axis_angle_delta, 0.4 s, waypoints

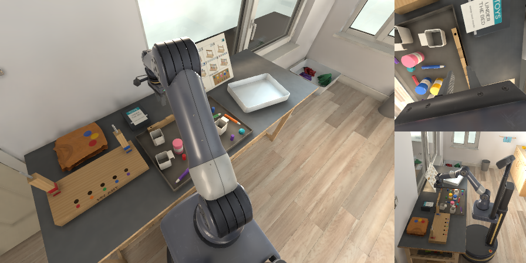R 636 -58 192, 1 1 -100, 99 15 1, 31. Base. Camera 5 115 784, 51 -31 -80, -52 -86 0

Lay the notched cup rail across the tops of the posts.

position: 1.9 -7.3 -10.6; rotation: -0.50 0.70 -0.50 1.4
base: 0.0 0.0 0.0
